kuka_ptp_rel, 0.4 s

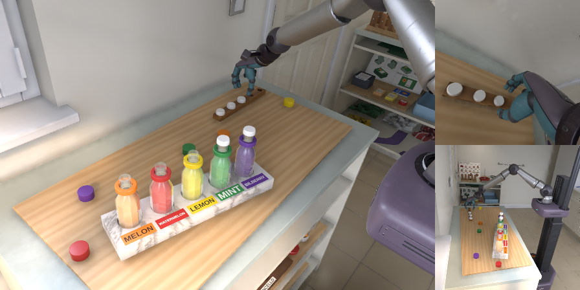R joints 30 67 14 62 -11 16 -7, 725 -237 925, 0 0 -100, 98 -20 0, 48, tips 15 16 125, 23 78 126, 6 78 125, -10 40 66, -21 39 59. Torso joints 791. Base. Camera 86 649 1491, 51 -62 -60, -73 -68 7

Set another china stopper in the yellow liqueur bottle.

PTP_REL {A1 -0.25, A2 1.49, A3 -0.30, A4 -1.30, A5 0.15, A6 0.05, A7 0.19}
GRIP(47.8)
